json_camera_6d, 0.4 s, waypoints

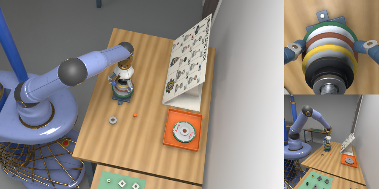R -92 -56 1560, -8 51 85, -54 -74 40, 81, tips 0 -52 146, 41 23 146, -41 23 146. Base. Camera 1402, 8 -51 -86
{"arm": {"position": [-0.092, -0.056, 1.560], "rotation": [-0.838, 0.427, -0.339, -0.539, -0.743, 0.396], "gripper": 0.081, "thumb": [0.000, -0.052, 0.146], "index": [0.041, 0.023, 0.146], "middle": [-0.041, 0.023, 0.146]}, "base": [0.000, 0.000, 0.000]}

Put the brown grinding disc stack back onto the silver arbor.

{"arm": {"position": [-0.092, -0.056, 1.560], "rotation": [-0.839, 0.427, -0.337, -0.538, -0.744, 0.397], "gripper": 0.090, "thumb": [0.000, -0.057, 0.146], "index": [0.047, 0.026, 0.147], "middle": [-0.047, 0.027, 0.146]}, "base": [0.000, 0.000, 0.000]}
